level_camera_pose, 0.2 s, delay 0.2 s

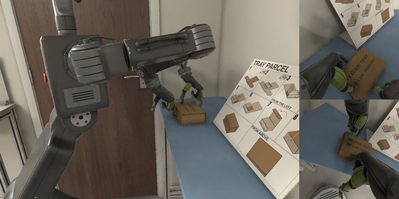R 52 327 827, -14 98 12, 98 16 -15, 62, tips 15 -5 125, 15 99 126, 6 44 75, -10 40 66, -22 39 59. L 184 299 845, -29 92 -27, -92 -19 35, 47, tips 13 -5 123, 15 -91 124, 6 -44 75, -10 -41 66, -22 -39 60. Base. Camera 354, -2 30 95, 100 5 0
R513582457486598512598516485062t500500500i500500500m500500500r500500500l500500500 L546575461471592473408481535047t500500500i500500500m500500500r500500500l500500500 B500500500

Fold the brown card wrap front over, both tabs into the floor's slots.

R513581456487598512598515485067i500514493l501500500 L545576461472592473408482535033t500497500i502517500
